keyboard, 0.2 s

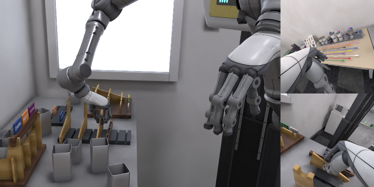R -147 490 1111, 1 98 21, 100 -1 -1, 1, tips 17 41 134, 25 58 135, 7 59 135, -11 44 68. L 172 188 469, 0 100 0, 75 0 66, 104, tips 9 10 133, 25 -112 135, 6 -113 135, -11 -113 131. Base. Camera 560, 1 31 95, 100 -4 0

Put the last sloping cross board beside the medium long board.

R> r12 x1 ring 0 0 -1
